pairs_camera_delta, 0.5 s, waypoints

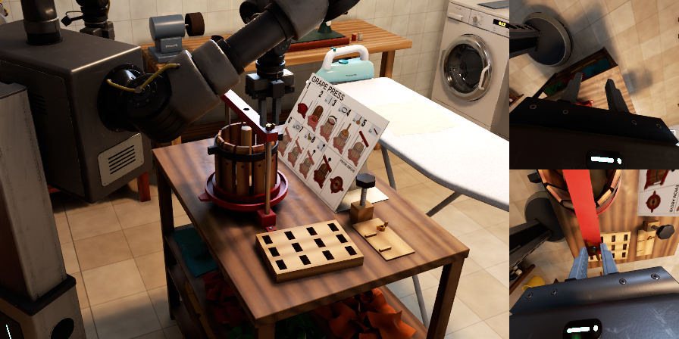R 36 -122 1339, -1 87 50, 90 -21 38, 24. L -451 -306 1595, -1 87 50, 28 -48 83, 44. Base. Camera 1681, 1 -87 -50

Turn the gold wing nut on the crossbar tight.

R: position x=+0 y=+6 z=+4 rotation rx=-0.1 ry=+0.4 rz=+0.3 grip=-24 | L: position x=+0 y=+0 z=+0 rotation rx=-0.1 ry=-0.1 rz=+0.1 | base forward=+0 left=+0 turn_left=+0.0
